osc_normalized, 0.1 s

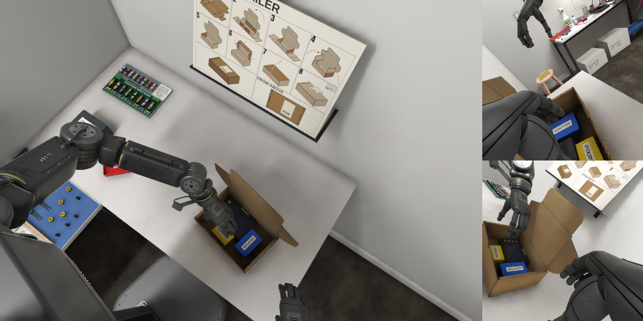R 366 -258 213, 8 21 -97, 80 57 19, 63, tips 13 2 105, 17 78 106, 3 76 105, -11 77 102, -23 78 90. L 390 16 129, -16 -8 -98, -12 99 -6, 71, tips 13 2 105, 17 -81 106, 3 -81 105, -11 -81 102, -22 -77 91. Base. Camera 321 -158 1112, 26 27 -93, 72 -70 0

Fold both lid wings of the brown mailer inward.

[0.081, 0.012, 0.003, 0.108, 0.053, -0.060, -0.12, 0.000, 0.031, -0.006, 0.000, -0.024, -0.001, 0.000, -0.028, 0.000, 0.000, -0.027, 0.000, 0.003, -0.027, 0.007, 0.003, 0.071, 0.073, -0.046, 0.064, 0.129, -0.27, 0.001, -0.017, 0.001, 0.000, 0.009, 0.001, 0.000, 0.016, 0.000, 0.000, 0.017, 0.000, -0.004, 0.025, 0.004, 0.000, 0.000, 0.000]
